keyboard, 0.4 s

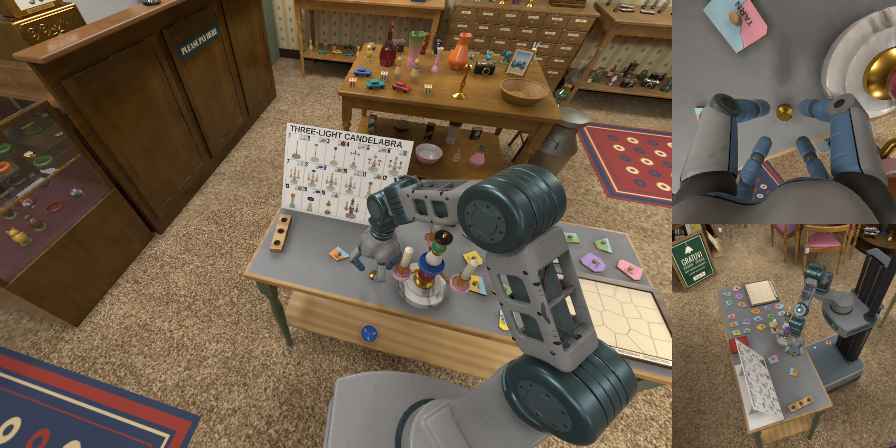R 115 727 450, 0 100 0, 6 0 -100, 58, tips 0 -38 158, 39 0 158, 0 39 158, -39 0 157. Base. Head 8 50. Camera 789, 0 77 64, 100 0 0

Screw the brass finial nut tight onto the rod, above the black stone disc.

> f34 x17 thumb 0 7 0 index -8 0 0 middle 0 -6 0 ring 5 0 0
